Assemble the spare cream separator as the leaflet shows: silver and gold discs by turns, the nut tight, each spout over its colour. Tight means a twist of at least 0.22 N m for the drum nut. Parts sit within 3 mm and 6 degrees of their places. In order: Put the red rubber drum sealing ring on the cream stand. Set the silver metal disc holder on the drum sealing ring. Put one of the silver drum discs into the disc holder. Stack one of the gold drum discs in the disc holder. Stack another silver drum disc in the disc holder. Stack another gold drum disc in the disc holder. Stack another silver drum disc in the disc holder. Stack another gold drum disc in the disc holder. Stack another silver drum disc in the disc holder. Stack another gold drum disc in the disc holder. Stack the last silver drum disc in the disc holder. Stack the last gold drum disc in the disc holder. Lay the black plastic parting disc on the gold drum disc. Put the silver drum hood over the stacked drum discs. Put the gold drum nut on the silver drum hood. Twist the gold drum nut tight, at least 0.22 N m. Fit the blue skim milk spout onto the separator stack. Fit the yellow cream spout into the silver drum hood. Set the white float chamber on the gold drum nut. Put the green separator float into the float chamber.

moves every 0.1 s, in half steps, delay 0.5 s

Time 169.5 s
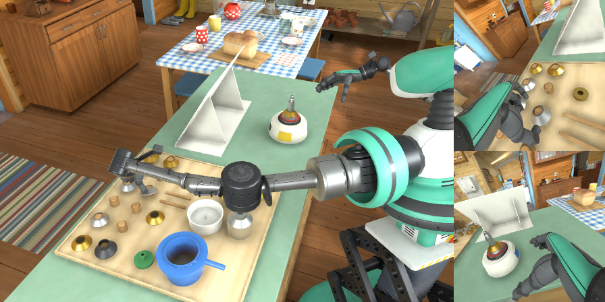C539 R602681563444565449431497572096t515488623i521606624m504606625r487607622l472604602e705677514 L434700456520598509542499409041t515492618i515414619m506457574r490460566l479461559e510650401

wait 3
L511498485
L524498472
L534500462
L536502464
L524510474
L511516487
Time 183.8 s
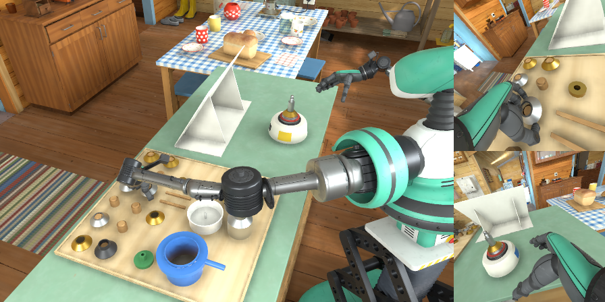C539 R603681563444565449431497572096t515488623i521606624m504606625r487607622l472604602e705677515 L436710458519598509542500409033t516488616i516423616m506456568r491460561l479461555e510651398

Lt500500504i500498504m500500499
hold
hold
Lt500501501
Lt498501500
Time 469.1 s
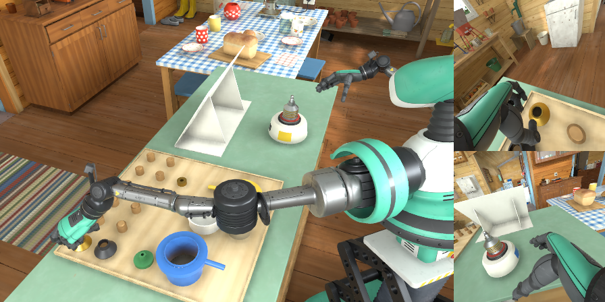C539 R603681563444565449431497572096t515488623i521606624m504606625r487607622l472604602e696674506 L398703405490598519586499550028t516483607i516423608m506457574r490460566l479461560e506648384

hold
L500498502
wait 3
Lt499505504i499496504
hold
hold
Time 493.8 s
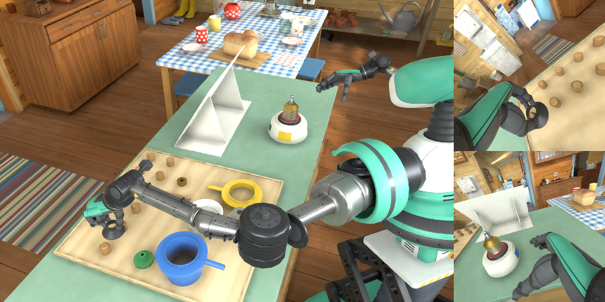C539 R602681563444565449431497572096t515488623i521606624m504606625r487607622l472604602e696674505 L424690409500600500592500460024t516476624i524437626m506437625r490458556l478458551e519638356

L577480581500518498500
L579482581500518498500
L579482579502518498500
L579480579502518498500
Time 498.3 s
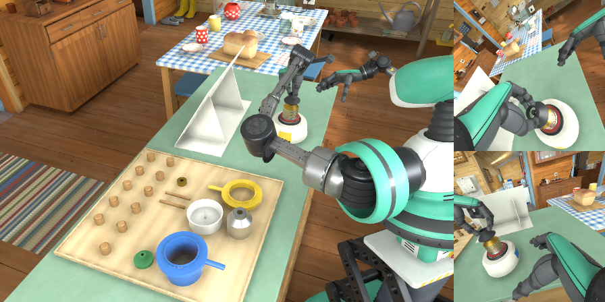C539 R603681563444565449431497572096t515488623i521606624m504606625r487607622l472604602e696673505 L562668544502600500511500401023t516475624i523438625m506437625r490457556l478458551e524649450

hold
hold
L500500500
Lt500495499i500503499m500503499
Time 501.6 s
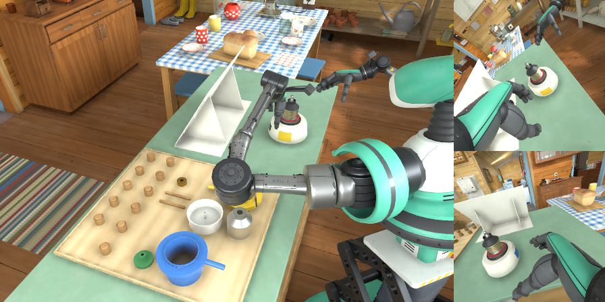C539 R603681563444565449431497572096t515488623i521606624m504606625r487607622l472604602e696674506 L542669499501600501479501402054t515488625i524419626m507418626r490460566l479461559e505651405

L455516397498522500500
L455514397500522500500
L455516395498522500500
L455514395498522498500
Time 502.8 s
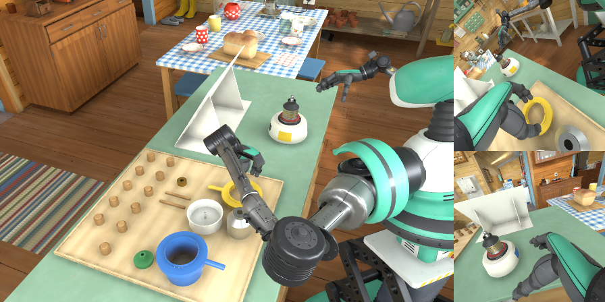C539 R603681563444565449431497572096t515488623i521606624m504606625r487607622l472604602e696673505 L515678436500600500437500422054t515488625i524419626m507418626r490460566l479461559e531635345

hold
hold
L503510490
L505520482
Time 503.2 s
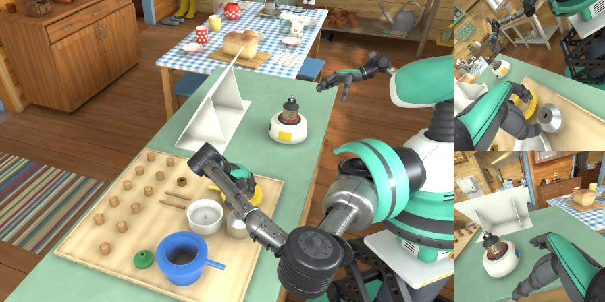C539 R603681563444565449431497572096t515488623i521606624m504606625r487607622l472604602e696673505 L509682423501600500430501429054t515488625i524419626m507418626r490460566l479461559e537635340

L505530482
L503532486
L501530492
L500522496
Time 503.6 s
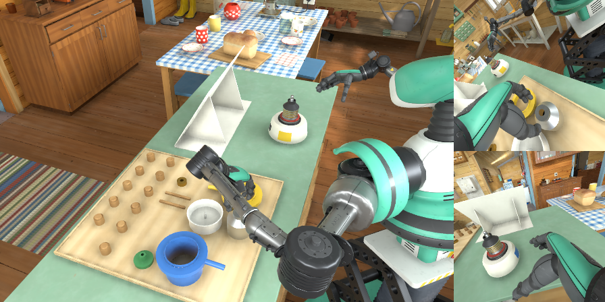C539 R603681563444565449431497572096t515488623i521606624m504606625r487607622l472604602e696673505 L509683422501600499429500429054t515488625i524419626m507418626r490460566l479461559e537635340

L500512500
hold
hold
hold
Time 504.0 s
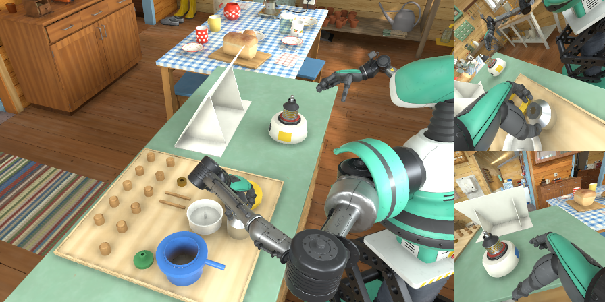C539 R603681563444565449431497572096t515488623i521606624m504606625r487607622l472604602e696673505 L510690418501600499429500429054t515488625i524419626m507418626r490460566l479461559e539636339

Lt500495500i500505500m500506500
hold
Lt500495500i500505500m500506500
Lt500496500i500505500m500500499
Lt500496500i500506500
Lt500496500i500506500
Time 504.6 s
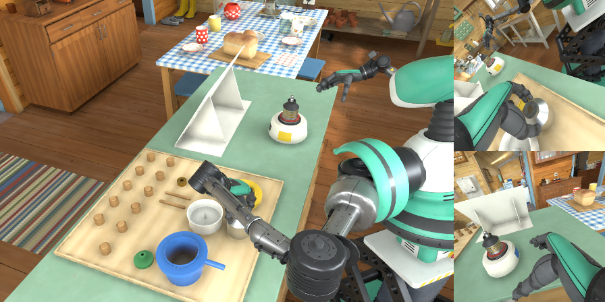C539 R603681563444565449431497572096t515488623i521606624m504606625r487607622l472604602e696673505 L509692418501600499429500429054t515488625i524419626m507418626r490460566l479461559e539636338

Lt500495500i500501500
Lt500495500
Lt500499499i500502499
Lt500491498i499507499m500504500r500500499l500500499
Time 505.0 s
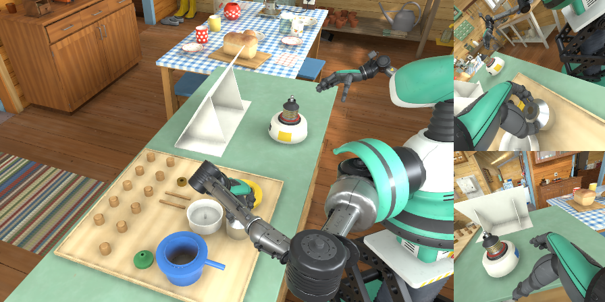C539 R603681563444565449431497572096t515488623i521606624m504606625r487607622l472604602e696673505 L510692418501600499429500429043t515483625i524425626m507424626r490460566l479461559e539636338

Lt501483496i499511498m499508499r500500497l500500497
Lt501489498i499507499m500505499l501500497
Lt501490498i499507499m500503499r500500497
Lt502488497i499508498m500504499r500500497l501499498
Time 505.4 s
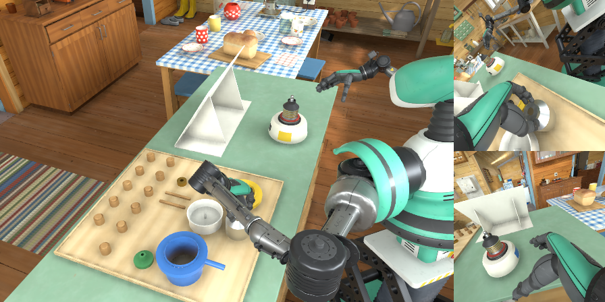C539 R603681563444565449431497572096t515488623i521606624m504606625r487607622l472604602e696673505 L509692418501600499429500429038t515478625i524428626m507422625r490460566l479461559e539636338

Lt502485496i499510498m500505499l500500498
Lr500500497l500500498
L500494500t502484496i498511497m500507498r500500497l500500498
L500488500i498512497l500499498
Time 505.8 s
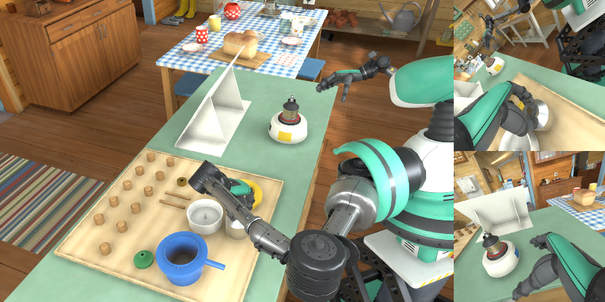C539 R603681563444565449431497572096t515488623i521606624m504606625r487607622l472604602e696673505 L509692418501600499429500429032t515475624i524431625m506426625r490460564l479461557e539636338

L500478500
L500466500t502483496r500499498l500499498
L500462500
L502470500t502480494i498512497m500508498l500499499
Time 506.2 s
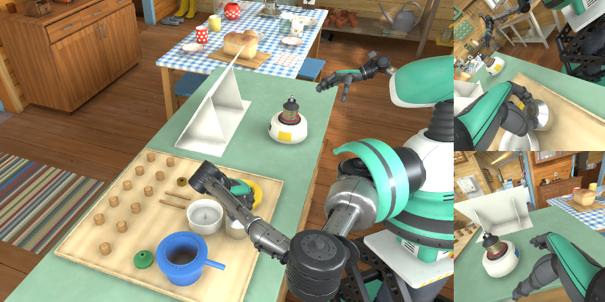C539 R603681563444565449431497572096t515488623i521606624m504606625r487607622l472604602e696673505 L509692418501600499429500429031t515474624i524431626m506426625r490460561l479460554e539636338

L500480500t503478493i498513497m500509498r499499499
L500490500t503475492i498514496m499510497
Lr499498499
hold
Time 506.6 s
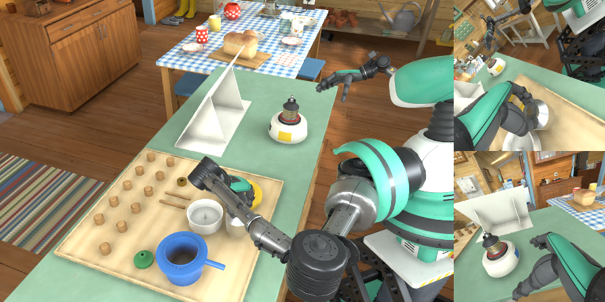C539 R602681563444565449431497572096t515488623i521606624m504606625r487607622l472604602e696673505 L509688418501600499429500429030t515475624i524432625m506427624r490460558l479459552e540635338

Lm500510497
L505494508500498500500
L509486521500496500500
L519478547500490502500
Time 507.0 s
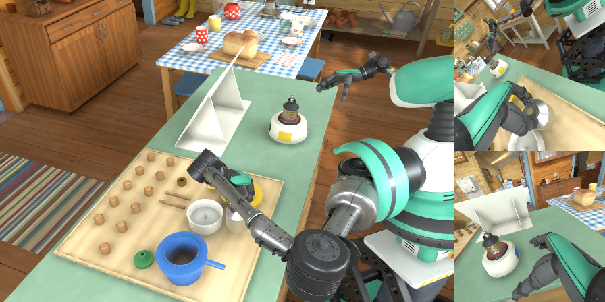C539 R603681563444565449431497572096t515488623i521606624m504606625r487607622l472604602e696673505 L509683418500600499429500429030t515474624i524432626m506427625r490459556l478458551e540635338

L531472574500486502500
L540470592500482500500
L543468599500480500500
L543468603500478500500
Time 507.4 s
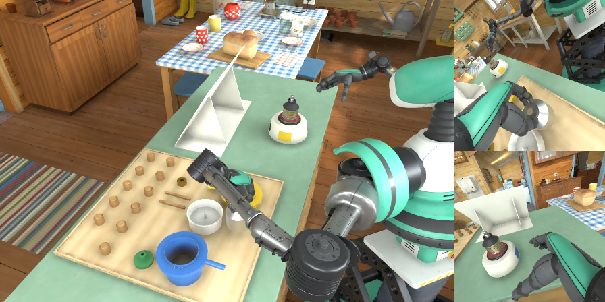C539 R603681563444565449431497572096t515488623i521606624m504606625r487607622l472604602e696673505 L510683419501600499430500429029t515474624i524432625m506427624r490457556l478458551e540635338

L543468603500478500500
L543466603500478500500e436508566
L545466603500478502500
L545466605500478502500
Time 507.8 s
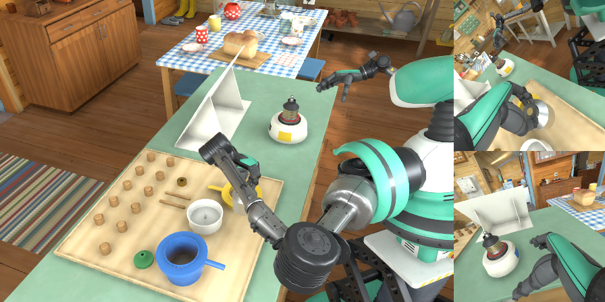C539 R603681563444565449431497572096t515488623i521606624m504606625r487607622l472604602e696673505 L515678432500600499437499423029t515474624i524432625m506427624r490457556l478458551e534634342

L545468603500480500500t501487495i499509498m500507498
L543468605500480500500i499506499m500505499
L543468605500478502500t498513507i501496503m501498504r500502510l501503508
L543468605500478502500t498512506i501498502m501498504
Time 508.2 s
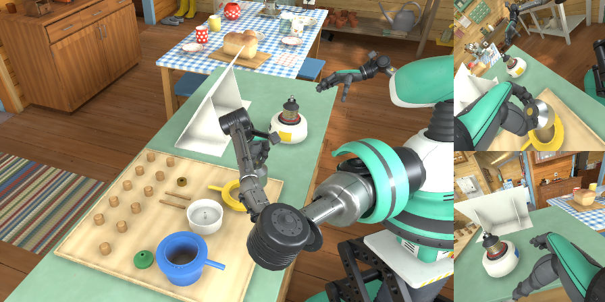C539 R603681563444565449431497572096t515488623i521606624m504606625r487607622l472604602e696673505 L524672453500600497449498414029t515474624i524432625m506427624r490457556l478458551e523633353

L543468605500478502500t499508505i501499502m500499503e482544652
L543468605500478502500t500498502i501503501m500504501e500524648
L543468603500478502500t500496500i500504500m500505500
L545468603500478502500t500494500i500506500m500505500
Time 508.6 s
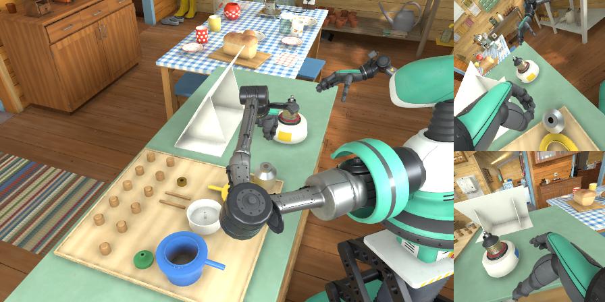C539 R603681563444565449431497572096t515488623i521606624m504606625r487607622l472604602e696673505 L534665474501600496462497408000t517453618i523444623m506439621r490457556l478458551e509640375

L543468603500478502500i500505500m500506500
L543468605500478502500t500497500i500504500m500505500
L543468605500478502500m500505500
L543470605500478502500t500495498i499504499m500502499
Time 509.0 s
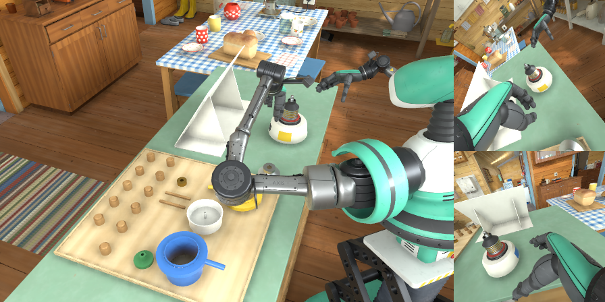C539 R602681563444565449431497572096t515488623i521606624m504606625r487607622l472604602e696674506 L543658495501600495477496403008t515463625i524443626m506438625r490459566l479461559e505650407

L543476605500478502500t501485494i498508496m499506496r500500498l500499498
L538490594500480502500t503477489i496512494m499510494r500500497l501500497
L531510574500484502500t503475488i496512494m499511494l501500497
L517532547502490502500t504477489r500500497l501499497e526500524
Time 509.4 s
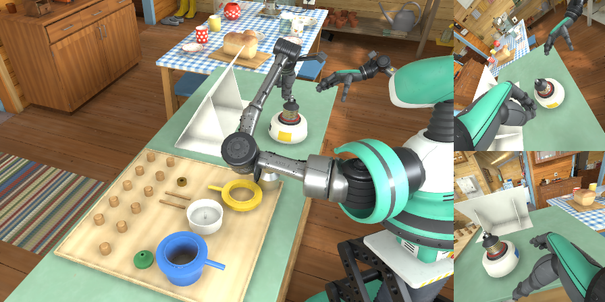C539 R603681563444565449431497572096t515488623i521606624m504606625r487607622l472604602e696674506 L551653514502600495490495401000t515458625i524448626m506444626r490459566l479461559e512648433

L505548522m499510495r500500497l501500497e500514500
L498550504t504478490l500500498e489524491
L498544498r500499497l500500498
L500530500r500499497l500499498
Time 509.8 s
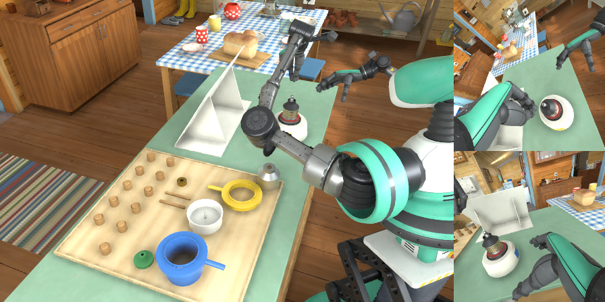C539 R603681563444565449431497572096t515488623i521606624m504606625r487607622l472604602e696674506 L561647537503600494506493400000t514455623i524450625m506448624r490459564l479461558e526641452

L500514500
Lr500499498l500499499
Lr500499498l500499499
hold
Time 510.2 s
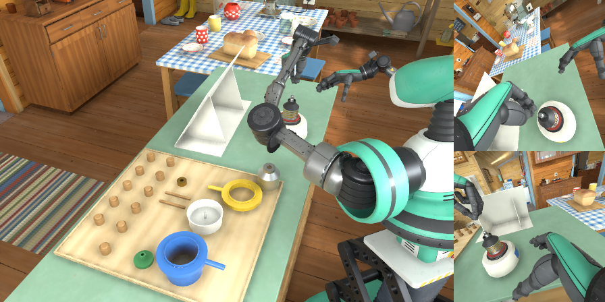C539 R603681563444565449431497572096t515488623i521606624m504606625r487607622l472604602e696674505 L563655543502600494511494401000t514453623i523449625m505448624r490460561l479461554e528643454

Lr500499499l500499499
hold
L497500490t503485493i499507497m500505497
L490502477500504500500t501512503i502485503m501483503r500501504l501502502
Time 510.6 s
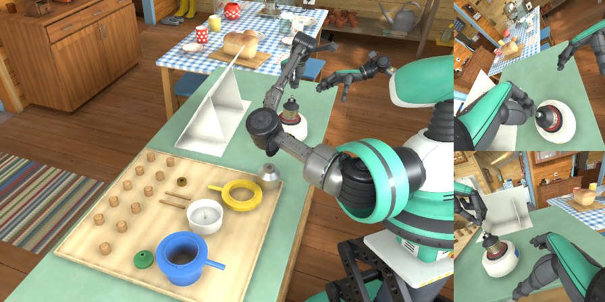C539 R603681563444565449431497572096t515488623i521606624m504606625r487607622l472604602e696673505 L563659544502600495511494401000t514453623i523449625m505448624r490459558l479460552e528646454

L481510453500512500500t499544504i504460503m502458503r500502508l501502505
L471522428502518500500t498555501i500452500m501454501r500501506l501502508
L464532408502522500500t501543497i499470498l500501506
L461536400500524500500t502520496i497484496m500486497r500500502
L461536398500524500500i499494498m500495499r500500502
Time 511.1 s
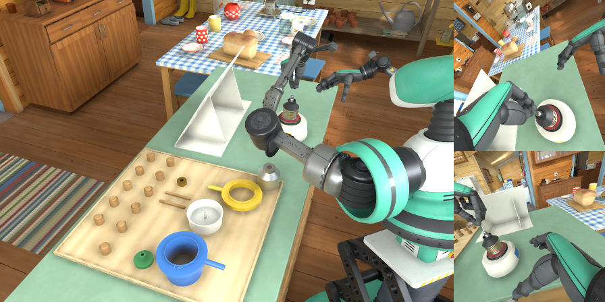C539 R603681563444565449431497572096t515488623i521606624m504606625r487607622l472604602e696673505 L563659542502600495510495401000t514453623i524449625m505447624r490457556l478458551e527646453

L461536398500526498500l500500501e452514385
L459536396500526498500t500501500r500501501e460504374
L459536396500526498500r500501501e469494368
L461536396502524500500
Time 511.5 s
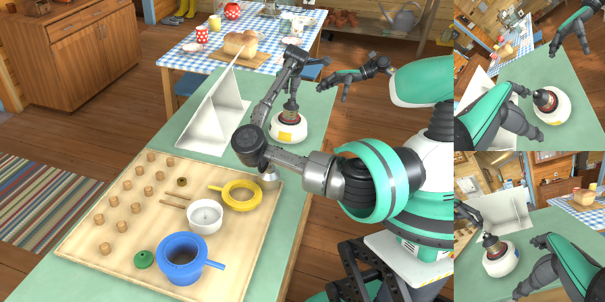C539 R603681563444565449431497572096t515488623i521606624m504606625r487607622l472604602e696673505 L558663530501600496500496400083t513502626i525404627m506403626r490459563l479461558e517651442

L461538396502524500500
L459538396500526498500
L459536398500526498500
L459534402500524498500
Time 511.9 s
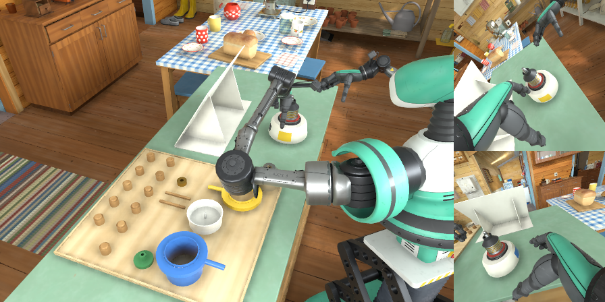C539 R603681563444565449431497572096t515488623i521606624m504606625r487607622l472604602e696673505 L548672507500600497480497402096t515509624i524398625m506398625r490460565l478461560e507655418

L464534408500522498500
L471532430500516498500
L483530461500508500500
L493524486500504500500
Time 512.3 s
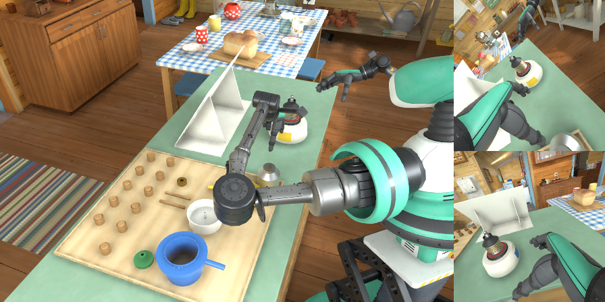C539 R603681563444565449431497572096t515488623i521606624m504606625r487607622l472604602e696674506 L541679489500600499465499406096t515509624i524398625m506398625r490460566l478461560e505649389

hold
hold
hold
L504506494504500498500
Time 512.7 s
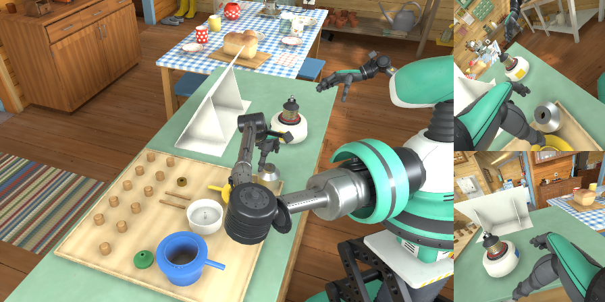C539 R603681563444565449431497572096t515488623i521606624m504606625r487607622l472604602e696674506 L533687470500600500451500413096t515509624i524398625m506398625r490460566l478461560e513636368

L507512488510500497500
L511518483514500497500
L511524483516500497500
L507530489
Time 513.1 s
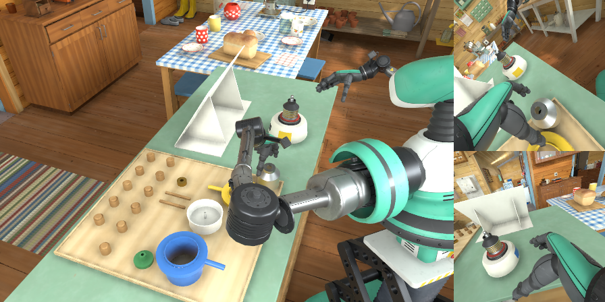C539 R603681563444565449431497572096t515488623i521606624m504606625r487607622l472604602e696674506 L533689469500600500450500414096t515509624i524398625m506398625r490460566l478461560e514635366

L504532498504500500500
L502530502502500500500
L502526502
hold
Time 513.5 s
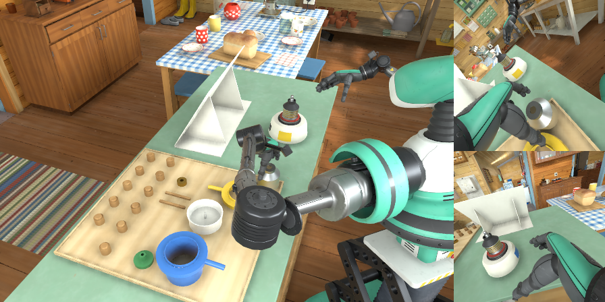C539 R603681563444565449431497572096t515488623i521606624m504606625r487607622l472604602e696674506 L534692467502600507450507414096t515509624i524398625m506398625r490460566l478461560e516632363

hold
L500500500
L500500500
Lt500496500i500504500m500502500
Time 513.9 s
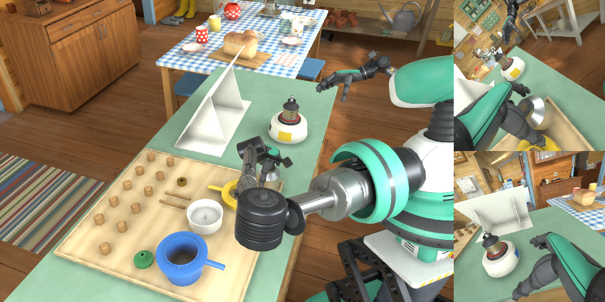C539 R603681563444565449431497572096t515488623i521606624m504606625r487607622l472604602e696674506 L535698467503599510450510414096t515509624i524398625m506398625r490460566l478461560e517632361

L500500500t500493500i500506500m500505500
L502502502t500494500
Lt500494500i500505500m500505500
L500500502t500494500i500505500m500505500
Lt500493500i500505500m500505500
Lt500494500i500505500m500505500
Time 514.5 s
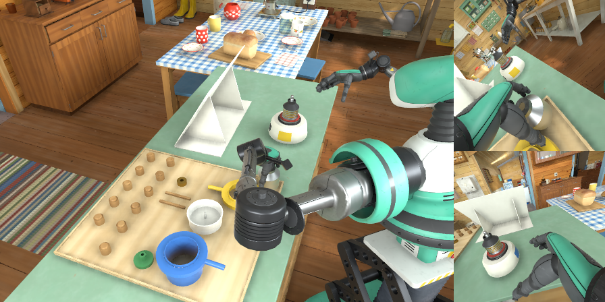C539 R603681563444565449431497572096t515488623i521606624m504606625r487607622l472604602e696674506 L535700467503599510450510414094t515508624i524399625m506398625r490460566l478461560e517632362

Lt500494500i500505500m500505500
L500496500t500494500i500505500m500505500
L500488500t500499500i500501500m500505500
L500478500498500500500t500498500i500501500m500501500
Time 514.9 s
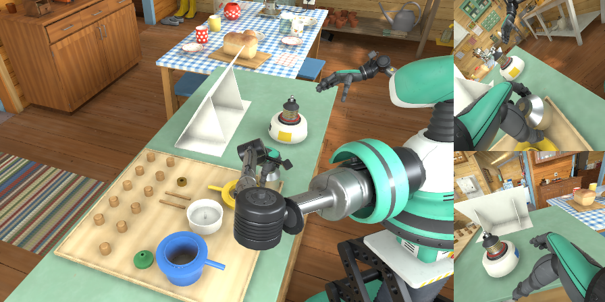C539 R603681563444565449431497572096t515488623i521606624m504606625r487607622l472604602e696674506 L535700467503599510450510414079t515499624i524407625m506405625r490460566l478461560e517632362

L500466500490500503500t500487500i499506500m500505499r500500499l501500499
L500456502484500503500t501475498i499512500m500509499r500500497l501500497
L500460504486500503500t502468496i499516500m500514498
L500470504490500503500r500500497l501500497
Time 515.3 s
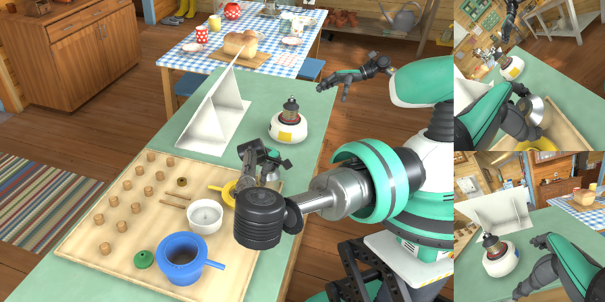C539 R603681563444565449431497572096t515488623i521606624m504606625r487607622l472604602e696674506 L535700467503599510450510414069t515494624i524411625m506410625r490460566l478461560e517632362

L502484500t502469495i499517499m500515498r500500497l501500497
L502492500498500500500
Lr500500497l500500498
Lr500500497l500500498
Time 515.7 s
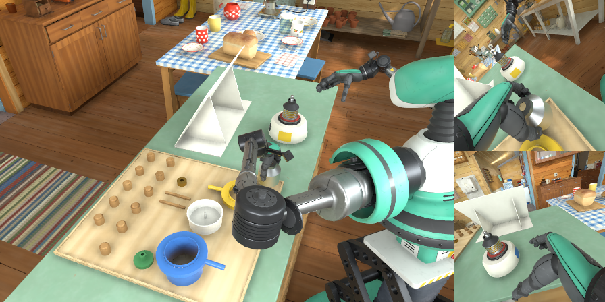C539 R603681563444565449431497572096t515488623i521606624m504606625r487607622l472604602e696674506 L535695467502600506450506414067t515493624i524411625m506411625r490460565l479461559e516632363

hold
hold
L505488514500496500500r499499499l500499499
L512476531500492500500
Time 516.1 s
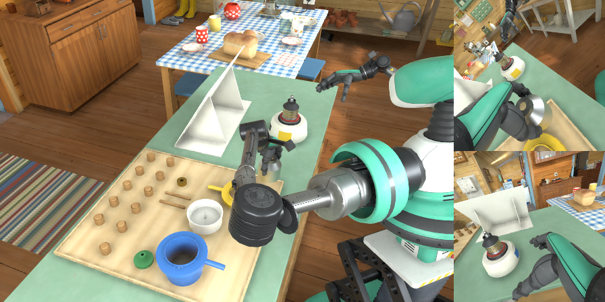C539 R603681563444565449431497572096t515488623i521606624m504606625r487607622l472604602e696674506 L535690467500600500450500413065t515492624i524412625m506411625r490460561l480461555e515633365

L520464557500486500500
L525458577500482498500r500499499l500499499
L530454590500478498500
L532452596500478498500e466576623
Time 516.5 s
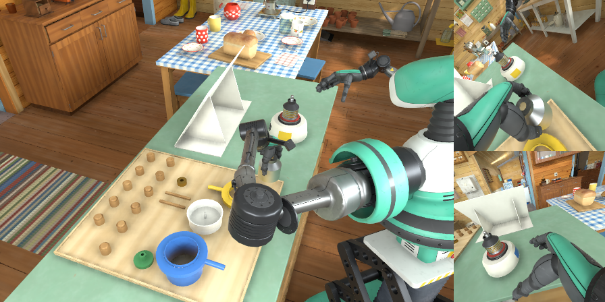C539 R603681563444565449431497572096t515488623i521606624m504606625r487607622l472604602e696674506 L535690467500600500450500413065t515492624i524412625m506411625r491460558l479461553e515633365

L535450598500478500500i498517499r500498499l500499499e481564638
L535448598500478500500
L534448596502476500500
L534450594502476500500
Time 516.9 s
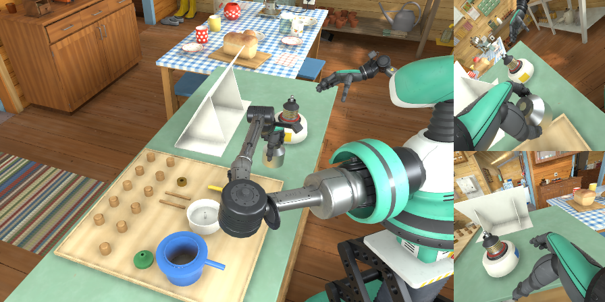C539 R603681563444565449431497572096t515488623i521606624m504606625r487607622l472604602e696674505 L540682480501600499460500409065t515492624i524412625m506411625r490459557l478460552e509640375

L534450596502476500500
L534450596502476500500
L534450596502478500500
L532450596502478500500
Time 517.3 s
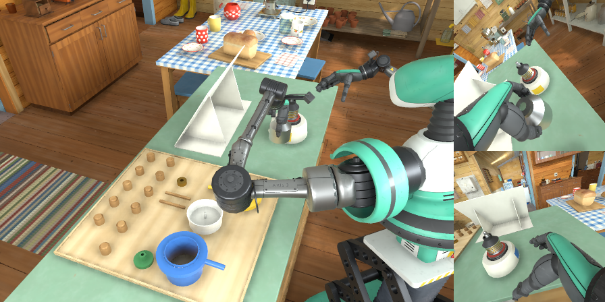C539 R602681563444565449431497572096t515488623i521606624m504606625r487607622l472604602e696673505 L547672500503600499475500403065t515492624i524412625m506411625r490457556l478458551e505654402

L533460598502476500500
L532476594502476500500e555466579
L525502573502482500500
L515524545502490502500
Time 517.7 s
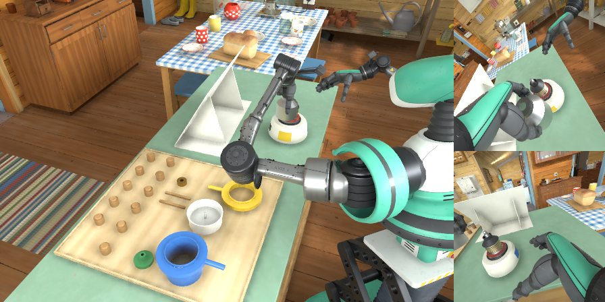C539 R602681563444565449431497572096t515488623i521606624m504606625r487607622l472604602e696673505 L554662520504600500492500400065t515492624i524412625m506411625r490457556l478458551e511655428

L505542520502496502500
L500550504
L498546498
L498536498502500500500
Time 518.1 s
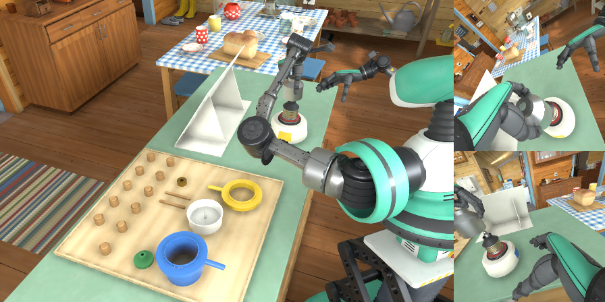C539 R603681563444565449431497572096t515488623i521606624m504606625r487607622l472604602e696673505 L561655539505600500508500400065t515492624i524412625m506411625r490457556l478458551e522649448

L500518500
hold
hold
hold
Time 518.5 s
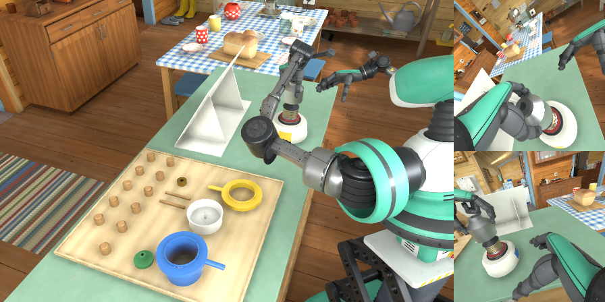C539 R603681563444565449431497572096t515488623i521606624m504606625r487607622l472604602e696673505 L562664543505600501511500401065t515492624i524412625m506411625r490457556l478458551e525651451

hold
L500512498
L498528496500500502500
L498538496
L500538498
L502530500
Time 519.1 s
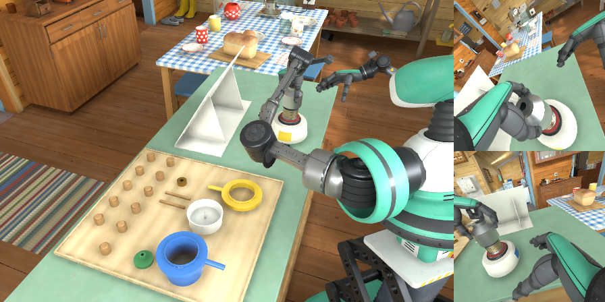C539 R603681563444565449431497572096t515488623i521606624m504606625r487607622l472604602e696673505 L562668543505600502511501401065t515492624i524412625m506411625r490457556l478458551e524653449

L502522500
L500516500
L500516498
L500516498
